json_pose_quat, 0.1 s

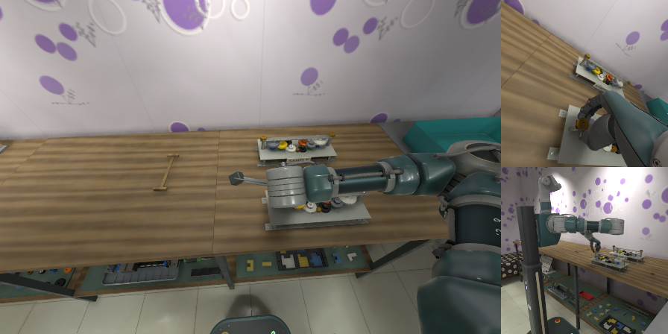R 438 -101 110, 1 1 -100, 96 -28 1, 16, tips 11 32 123, 24 60 125, 7 65 125, -10 43 56, -22 42 51. Base. Camera 131 -8 588, 67 -5 -74, -7 -100 0
{"arm": {"position": [0.438, -0.101, 0.110], "rotation": [0.001, -0.799, -0.601, -0.006], "gripper": 0.016, "thumb": [0.011, 0.032, 0.123], "index": [0.024, 0.060, 0.125], "middle": [0.007, 0.065, 0.125], "ring": [-0.010, 0.043, 0.056], "little": [-0.022, 0.042, 0.051]}, "base": [0.000, 0.000, 0.000]}

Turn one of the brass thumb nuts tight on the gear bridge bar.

{"arm": {"position": [0.439, -0.103, 0.109], "rotation": [0.003, -0.893, -0.449, -0.003], "gripper": 0.001, "thumb": [0.021, 0.057, 0.113], "index": [0.022, 0.051, 0.122], "middle": [0.006, 0.052, 0.119], "little": [-0.021, 0.042, 0.051]}}
